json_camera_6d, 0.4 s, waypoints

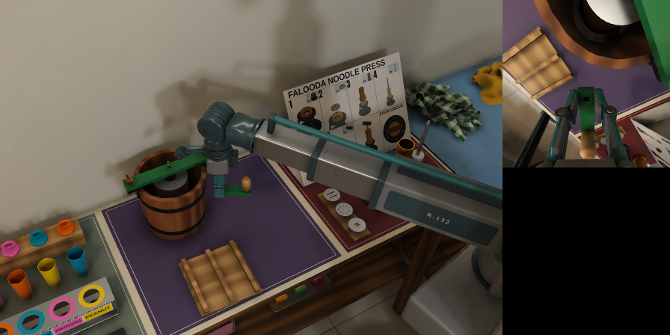R -80 51 1380, -1 68 73, 4 -73 68, 23. Base. Camera 1234, 1 -68 -73
{"arm": {"position": [-0.080, 0.051, 1.380], "rotation": [-0.999, -0.036, 0.023, 0.042, -0.733, 0.679], "gripper": 0.023}, "base": [0.000, 0.000, 0.000]}

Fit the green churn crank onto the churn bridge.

{"arm": {"position": [-0.193, -0.008, 1.339], "rotation": [-0.879, 0.345, -0.329, -0.476, -0.649, 0.593], "gripper": 0.000}, "base": [0.000, 0.000, 0.000]}
